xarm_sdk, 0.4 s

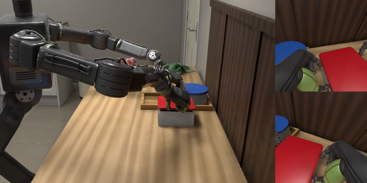R 586 -151 95, 11 43 -90, 95 -31 -3, 32, tips 15 14 125, 15 79 125, 6 43 74, -10 40 66, -22 39 60. L 636 7 85, -21 -60 -77, -95 30 2, 33, tips 15 -14 124, 15 -80 125, 6 -44 74, -10 -40 66, -21 -39 60. Base. Camera 159 -1147 591, 23 90 -37, 97 -25 0
right.set_servo_cartesian([586.2, -151.0, 94.9, -178.0, -26.2, 71.3])
right.set_gripper_position(286)
right.move_thumb(14.6, 14.0, 124.6)
right.move_index(15.2, 79.3, 125.5)
right.move_middle(6.1, 43.5, 74.3)
right.move_ring(-9.7, 40.1, 66.1)
right.move_little(-21.6, 39.3, 59.6)
left.set_servo_cartesian([635.6, 6.9, 84.7, 178.2, -39.3, -106.5])
left.set_gripper_position(290)
left.move_thumb(14.7, -13.8, 123.8)
left.move_index(15.2, -79.7, 124.9)
left.move_middle(6.1, -43.5, 74.2)
left.move_ring(-9.8, -40.3, 66.1)
left.move_little(-21.3, -39.1, 59.7)
base.move(0.0, 0.0, 0.0)

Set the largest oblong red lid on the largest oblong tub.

right.set_servo_cartesian([582.5, -143.2, 93.6, -178.6, -28.0, 71.6])
right.set_gripper_position(153)
right.move_thumb(30.7, 19.0, 123.9)
right.move_index(16.5, 77.3, 125.6)
right.move_middle(6.1, 43.5, 74.4)
right.move_ring(-9.8, 40.1, 66.2)
right.move_little(-21.5, 39.3, 59.6)
left.set_servo_cartesian([626.3, -7.9, 83.6, 178.6, -40.0, -106.9])
left.set_gripper_position(260)
left.move_thumb(27.6, -15.2, 124.3)
left.move_index(16.2, -76.6, 125.1)
left.move_middle(6.0, -43.5, 73.6)
left.move_ring(-9.6, -40.3, 66.0)
left.move_little(-20.6, -39.1, 59.0)
